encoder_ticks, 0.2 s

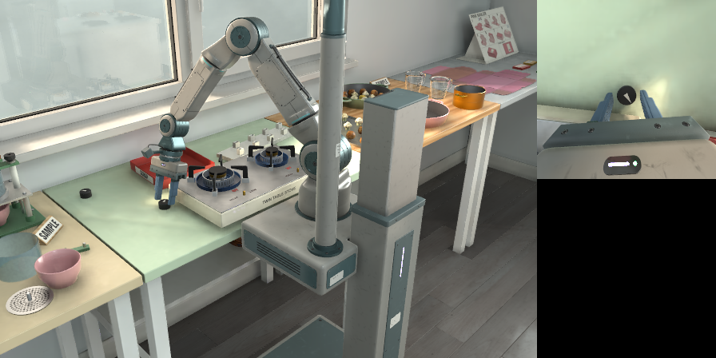R joints -14 33 15 113 17 31 92, 462 270 29, -6 30 -95, 98 18 -1, 48. Torso joints 481. Base. Camera -801 1013 795, 66 -61 -44, -69 -73 -1
1893,2429,2224,3339,2244,2397,3091,48,481,0,0,2048

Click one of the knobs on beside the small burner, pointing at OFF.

1892,2442,2224,3340,2246,2384,3086,48,481,0,0,2048
